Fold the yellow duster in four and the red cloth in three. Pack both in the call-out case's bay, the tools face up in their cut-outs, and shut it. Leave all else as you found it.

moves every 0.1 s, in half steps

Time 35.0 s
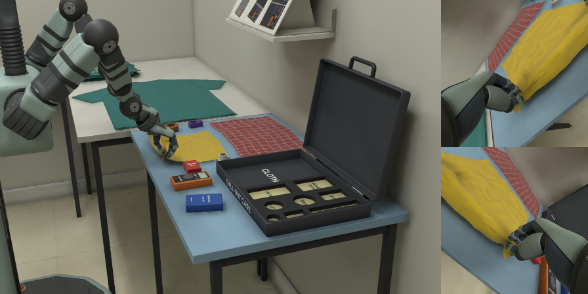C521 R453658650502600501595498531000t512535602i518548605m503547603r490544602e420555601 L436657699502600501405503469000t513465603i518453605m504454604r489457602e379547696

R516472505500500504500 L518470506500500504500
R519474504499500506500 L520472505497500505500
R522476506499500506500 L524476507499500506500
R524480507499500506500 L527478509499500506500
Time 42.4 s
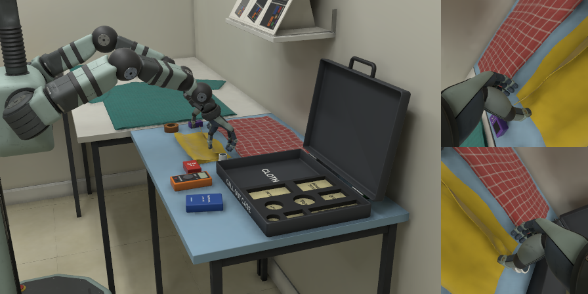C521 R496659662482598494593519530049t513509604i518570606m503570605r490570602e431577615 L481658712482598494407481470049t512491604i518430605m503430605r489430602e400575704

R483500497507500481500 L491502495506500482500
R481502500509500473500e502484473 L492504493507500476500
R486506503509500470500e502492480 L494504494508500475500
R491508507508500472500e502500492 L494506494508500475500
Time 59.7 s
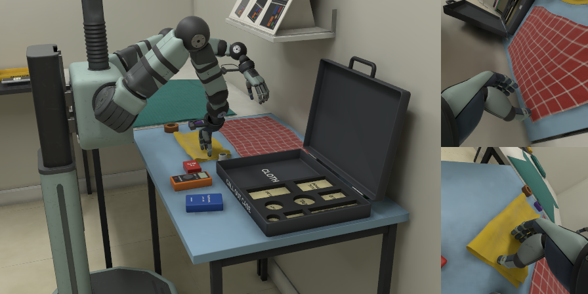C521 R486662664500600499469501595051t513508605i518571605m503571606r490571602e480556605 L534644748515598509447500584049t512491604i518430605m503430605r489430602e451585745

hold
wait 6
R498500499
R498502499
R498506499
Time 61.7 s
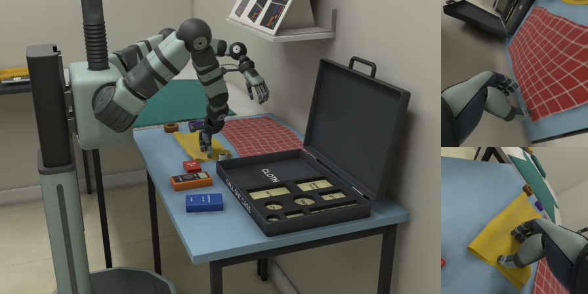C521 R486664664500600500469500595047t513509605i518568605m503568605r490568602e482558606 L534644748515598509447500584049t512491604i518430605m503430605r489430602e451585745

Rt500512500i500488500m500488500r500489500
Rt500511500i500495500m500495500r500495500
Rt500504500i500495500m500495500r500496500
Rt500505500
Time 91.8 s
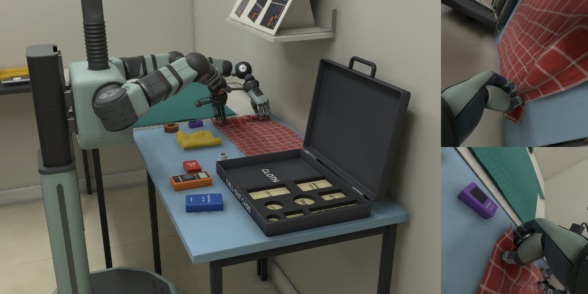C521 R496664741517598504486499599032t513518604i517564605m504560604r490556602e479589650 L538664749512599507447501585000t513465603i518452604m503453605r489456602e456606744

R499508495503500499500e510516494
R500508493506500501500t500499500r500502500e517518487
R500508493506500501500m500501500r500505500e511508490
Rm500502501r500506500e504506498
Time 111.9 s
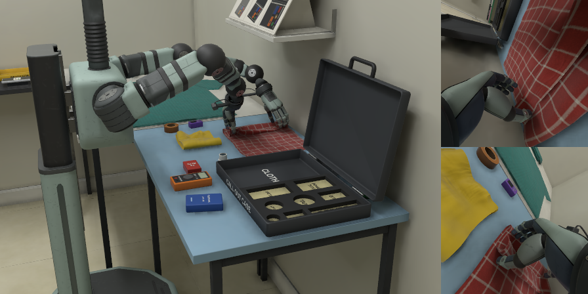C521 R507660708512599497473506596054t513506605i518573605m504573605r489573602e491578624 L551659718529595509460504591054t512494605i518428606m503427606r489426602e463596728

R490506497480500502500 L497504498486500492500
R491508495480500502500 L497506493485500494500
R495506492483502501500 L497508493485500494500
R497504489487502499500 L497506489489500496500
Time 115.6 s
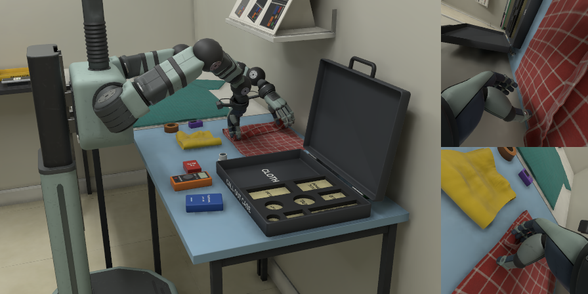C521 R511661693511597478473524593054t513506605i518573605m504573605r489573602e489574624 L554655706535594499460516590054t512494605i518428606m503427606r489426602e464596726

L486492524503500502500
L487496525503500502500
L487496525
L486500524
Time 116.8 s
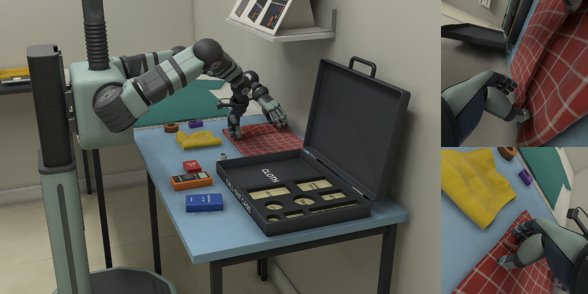C521 R511661693511597478473524593054t513506605i518573605m504573605r489573602e489574624 L550661717536593495460520590054t512494605i518428606m503427606r489426602e461600734

hold
hold
hold
hold
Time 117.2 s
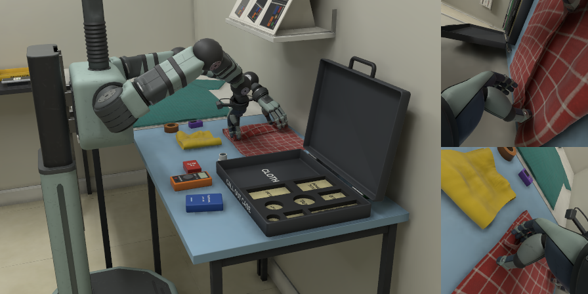C521 R511661693511597478473524593054t513506605i518573605m504573605r489573602e489574624 L550661717536593495461521590054t512494605i518428606m503427606r489426602e461601734

L496498495
L497498493
hold
hold
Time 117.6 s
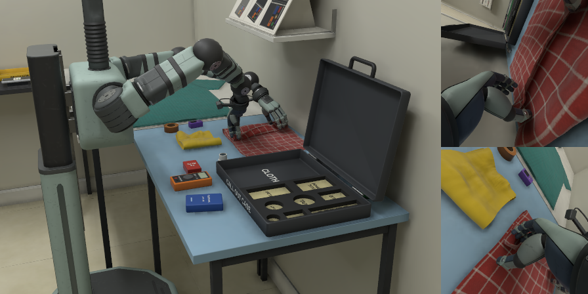C521 R511661693511597478473524593054t513506605i518573605m504573605r489573602e489574624 L550661717536593495461521590054t512494605i518428606m503427606r489426602e461600734

hold
hold
R500500496 L497498493
R501500494 L499498490
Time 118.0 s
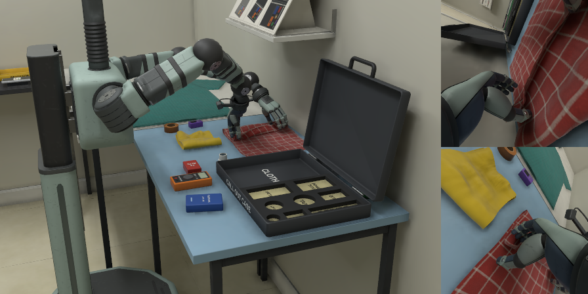C521 R511661693511597478473524593054t513506605i518573605m504573605r489573602e489574624 L550661716536593495461521590054t512494605i518428606m503427606r489426602e461600734

R502500492 L502498485
R503500490503500499500 L501498482
R506498490 L501498479
R506498490502500501500 L501496479
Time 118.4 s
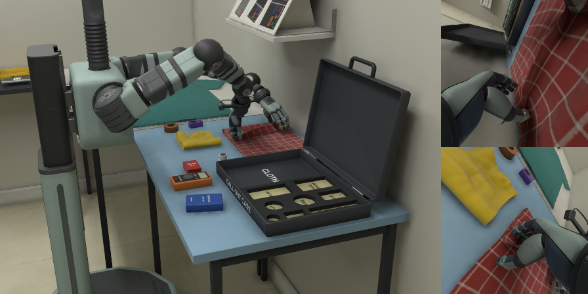C521 R512661691511597479473523594054t513506605i518573605m504573605r489573602e490574622 L551661712536593495461520590054t512494605i518428606m503427606r489426602e462600732

R503500490502500501500 L502498480
R503500490 L501498482
R503500490503500499500 L502498480
R503498490 L502498480
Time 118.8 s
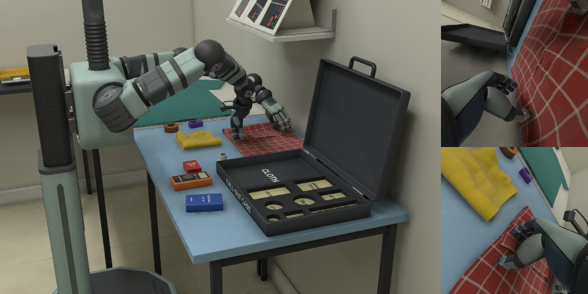C521 R514661690511597481473522594054t513506605i518573605m504573605r489573602e490574620 L553661709536593495461520590054t512494605i518428606m503427606r489426602e463600730

R504500489502500501500 L501498479
R503500490 L501498482
R503500490 L501498482
R503500490503500499500 L501498482
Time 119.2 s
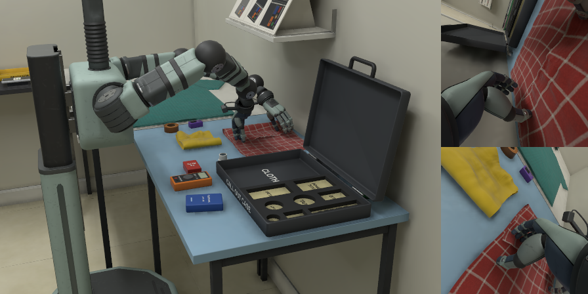C521 R515662688511598481473521594054t513506605i518573605m504573605r489573602e491574618 L554661705536593495460520590054t512494605i518428606m503427606r489426602e464600728

R502498489 L502496480
R503498488 L502498480
R504498489502500501500 L501498482
R503500490 L500498481
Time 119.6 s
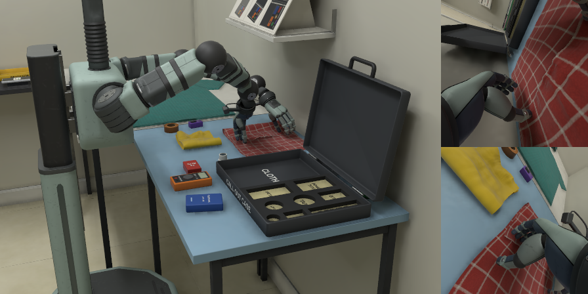C521 R516662685510598483473519594054t513506605i518573605m504573605r489573602e491574616 L555661701536593495461520590054t512494605i518428606m503427606r489426602e464601725

R502500489 L500498481
R502500489 L501498482
R502498489503500499500 L502498480
R501500491 L501498482
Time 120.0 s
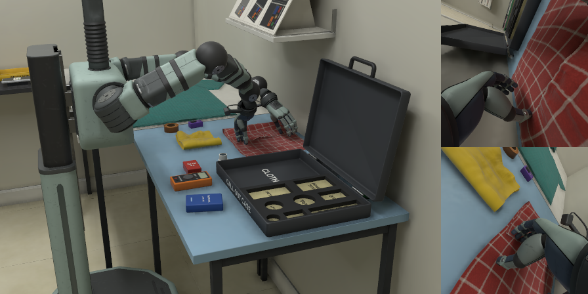C521 R517662683510598484473518595054t513506605i518573605m504573605r489573602e492574613 L556661697536593495461520590054t512494605i518428606m503427606r489426602e465602723

R502500492502500501500 L500498484
R501500491 L499500486
R500498493 L499500490
R500498496 L498498492
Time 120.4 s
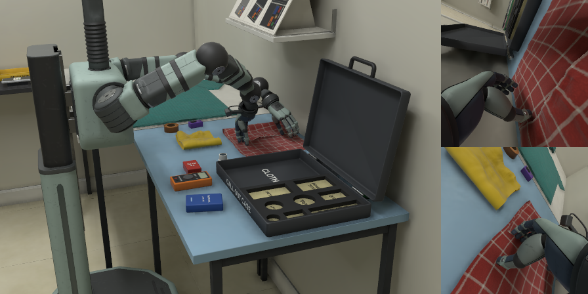C521 R517662682510598484473518595054t513506605i518573605m504573605r489573602e492574612 L557661695536593495460520590054t512494605i518428606m503427606r489426602e466603722

hold
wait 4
L495496501
hold
hold
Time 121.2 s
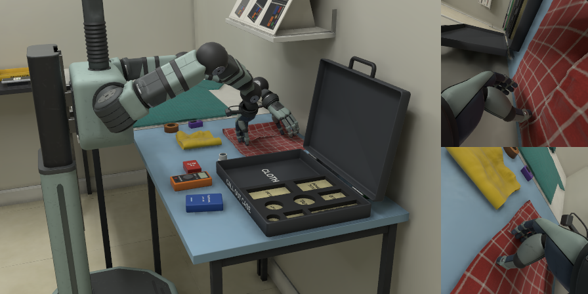C521 R518662682510598484473518595054t513506605i518573605m504573605r489573602e492574612 L557661695536593495461520590054t512494605i518428606m503427606r489426602e466602721

hold
R499496497504500500500t500503500i500496500m500497500r500496500 L496494495502498504500t500496500i500503500m500504500r500504500
R499492495506500501500t500505500i500495500m500495500r500495500 L496488491506496506500t500495500i500504500m500505500r500505500
R499488490511500502500i500495500r500495500 L498482485511496509500t500495500i500504500r500505500
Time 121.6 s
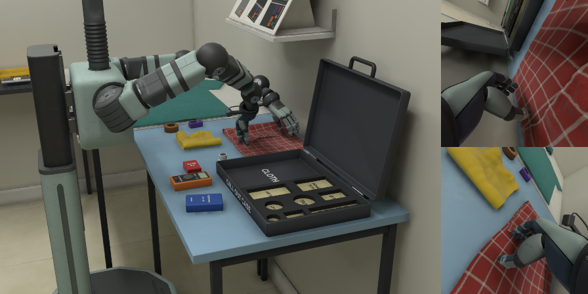C521 R518661681509599488473514595048t513509605i518569605m504569605r489569602e493574610 L557660694533594498458516589047t512491605i518430606m503431606r489430602e466601720

R500484488514500504500t500504500m500499500r500495500 L498482480513496513500t500495500i500502500m500502499
R502486485516500505500t501517498i500491499m500495499r500494500 L503486476513494513500t501484498i500508499m500505499
R502488485514500504500t500501500i500499500m500499500r501500500 L504490474510492511500t500499500i500501500m500501500
R504492486512500503500i500502500r500502500 L502494478507492509500t500504500
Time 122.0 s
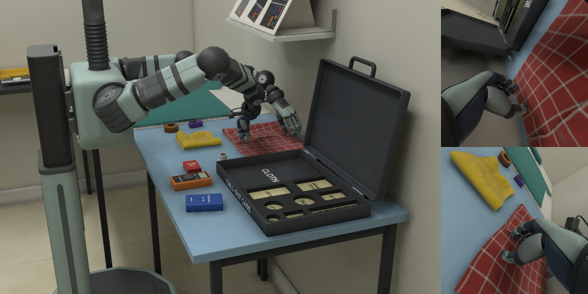C521 R519658679506600499473503596036t513517604i518564605m504566605r490566602e494575602 L558657689525597508453505588036t513483604i518435605m503434605r489432602e467600714

R502494489510500503500 L500494481506494506500
R501496491505500503500 L499498486502496504500i500499500
R499496495 L498498492502496501500
R499498497503500499500 L496498495
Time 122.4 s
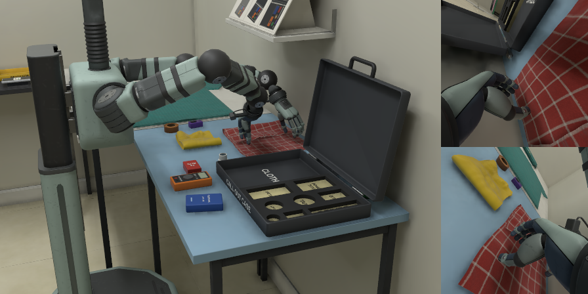C521 R519658677505600503473499596043t513512605i518567605m504567605r489567602e494576598 L559657687522597511450501587043t513488604i518433606m503433605r489432602e468602710

L494496499500500500500
R497500501500500500500
L495500501
R497498501
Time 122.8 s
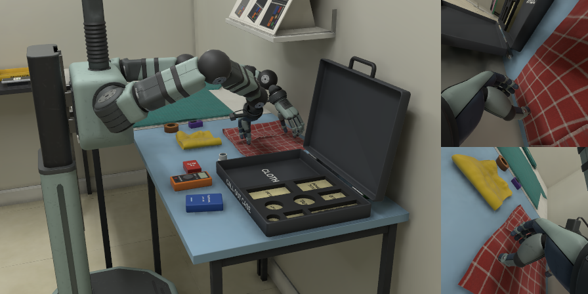C521 R519658677505600503473498596043t513512605i518567605m504567605r489567602e494577597 L559657687521597511450501587043t513489604i518433605m503433605r489432602e468602710

hold
B500499500
B500491500
B500478500
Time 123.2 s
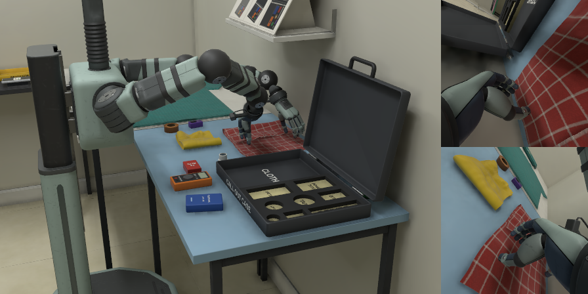C521 R520658675505600503473499596043t513512605i518567605m504567605r489567602e494577596 L560657685522597510450502587043t513489604i518433605m503433605r489432602e468602708

B500468500
B500468499
B500479499
hold
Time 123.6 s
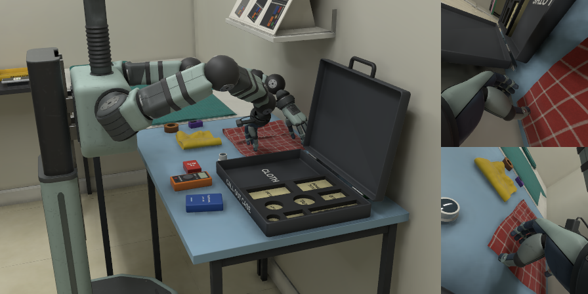C521 R524658661504600504473497596043t513512605i518567605m504567605r489567602e498577584 L564657671521597512451501587043t513489604i518433605m503433605r489432602e472602696

hold
hold
hold
hold
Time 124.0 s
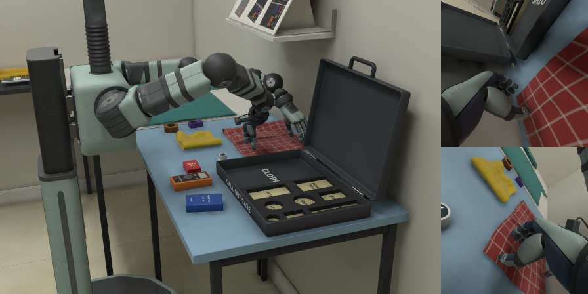C521 R523658665505600503473498596043t513512605i518567605m504567605r489567602e498577585 L563657674522597511450502587043t513489604i518433605m503433605r489432602e472602697

hold
hold
hold
R498500503 L493500503
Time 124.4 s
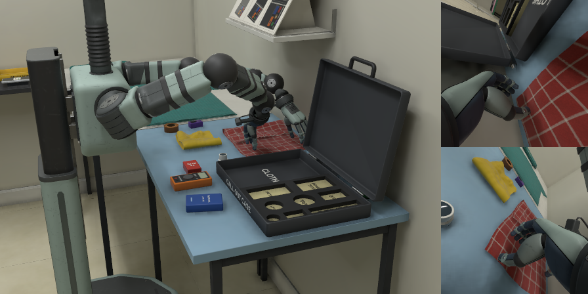C521 R523658664505600503473498596043t513512605i518567605m504567605r489567602e498577584 L563657673522597511450501587043t513489604i518433605m503433605r489432602e472602697

R500502504 L493502500
R501506505 L493506500
R502508508 L493508503
R502510508 L493510503
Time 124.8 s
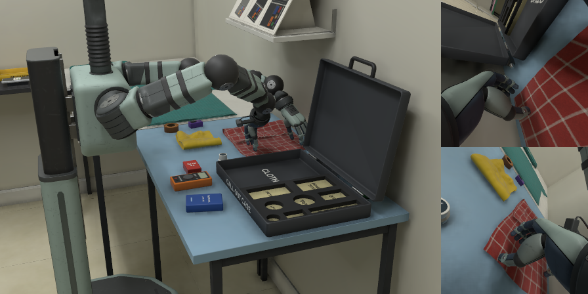C521 R524659665504600503473498596043t513512605i518567605m504567605r489567602e499578586 L563659674522597511450501587043t513489604i518433605m503433605r489432602e472603697

R500510507 L495510501
R499510506 L495510501
R500510504 L493512500
R499512502 L493510500
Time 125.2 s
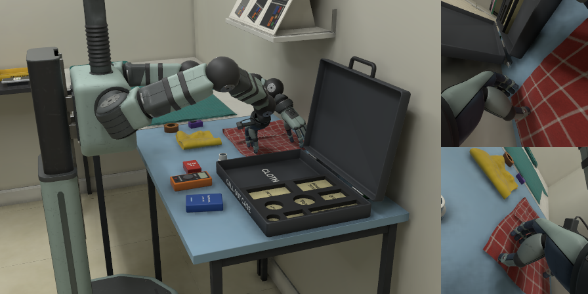C521 R525662667505600503473498596043t513512605i518567605m504567605r489567602e499579588 L563662674521597511450501587043t513489604i518433605m503433605r489432602e472605697

R497512501 L493510500
R498510499 L493510500
R498508499 L494508499
R498506499 L494504499
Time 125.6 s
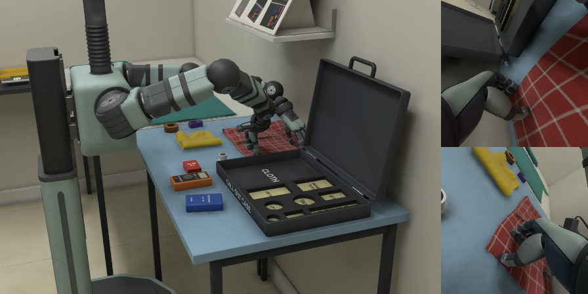C521 R525664667505600503473498596043t513512605i518567605m504567605r489567602e500581588 L563664674522597511450502587043t513489604i518433605m503433605r489432602e472607697

R497506501 L493504500500498500500
hold
L495504501500500500500
hold
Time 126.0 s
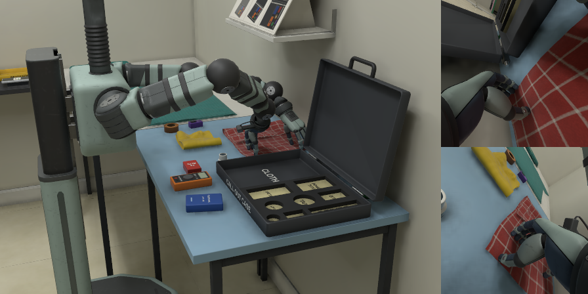C521 R524664667505600503473498596044t513511605i518567605m504567605r489567602e500581588 L563664674522597510450502586043t513489604i517433605m503433605r489432602e472607697

hold
Rt500504500i500497500m500497500r500497500 Lt500496500i500503500m500504500r500503500
Rt500508500i500493500m500493500r500493500 Lt500493500i500507500m500507500r500507500
Rt500511500i500490500m500490500r500490500 Lt500490500i500510500m500505500r500510500
Rt500504500i500499500m499500500r500495500 Lt500496500i500505500m500506500r500505500
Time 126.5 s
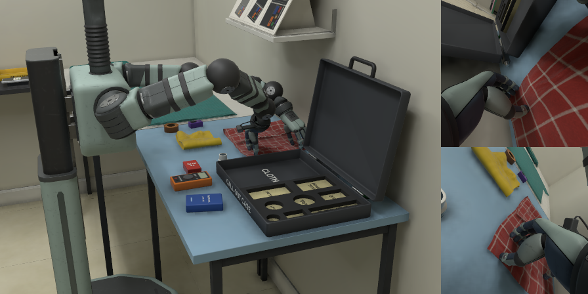C521 R525664667505600503473498596033t512515605i518561605m504561605r489561602e500581588 L563664674522597510450502586032t512483604i517438605m503439605r489438602e472607697

Rt501508499i500497500m500499500r500496500 Lt500496500i500505500m500505500r500504500
Rt501511498i500495499m500498499r500496500 Lt500497500i500504500r500503500
Lt500496499m500500499r500506500
Rt501508498m500497499r500497500 Lt501492498i500506499m500502499r500506500
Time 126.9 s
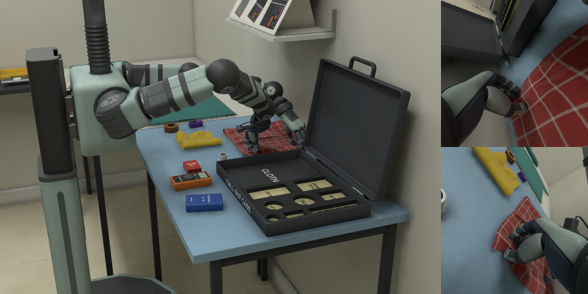C521 R525665667505600503473498596020t512525603i518556605m503558604r489556602e500581589 L563664674522597510450502586024t513479604i517442605m503443605r489444602e472607697

Rt501505499i500497500m500497500r500497500 Lt501490498i500507498m500503499
Ri500497500
Rm500498500 L493504500r500502500
Rt500502500i500497500m500498500r500498500 Li500502500m500502500r500502500
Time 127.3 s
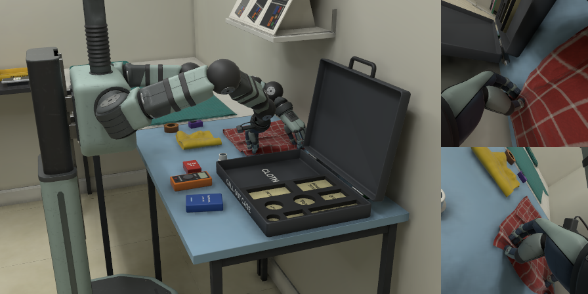C521 R525665667505600504473498596012t513529602i518553604m503555604r489553602e500581588 L563664674522597510450502586010t514470602i517449603m503446604r489449602e472607697

Rt500502500m500498500r500498500 Lt500501500i501500501m500501500
Rt500501500r500498500 Lt499503501r500502500
Rt500499501i500499500r500498500
R498504499t500497501r500498500 Lt499503501i500498501m500500501
Ri500501500 L493504500r500501500
Rt500497501m500500501 Lt500502501
Lr500501500
Rt500497501i500501501 L495506501
